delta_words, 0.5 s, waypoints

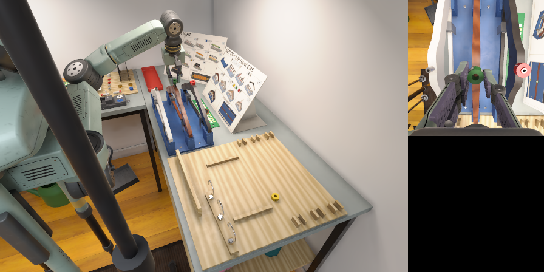R -141 438 938, -9 97 23, 94 0 34, 23. Base. Camera 681, -2 63 77, 100 3 0

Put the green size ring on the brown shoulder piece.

R right 1 down 5 away 1 tipaway 0 close 23 B500500500
